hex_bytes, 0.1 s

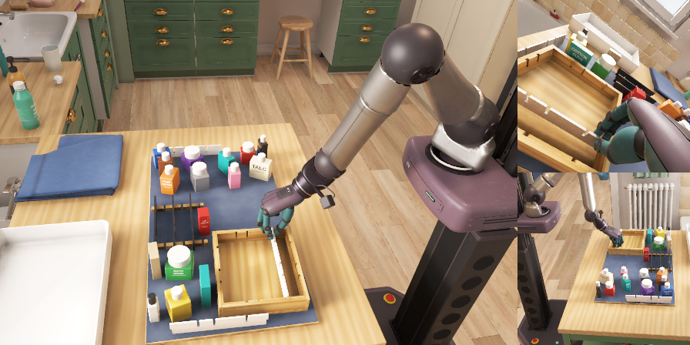R 84 807 766, -5 100 -7, -99 -6 -13, 0, tips 15 40 125, 24 54 126, 6 55 125, -10 43 56, -22 41 51. Base. Camera 872, 4 63 78, 100 -6 0

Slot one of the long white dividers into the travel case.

8027FF816800800800FFF800800800800800800800800800800800800800800800800800800
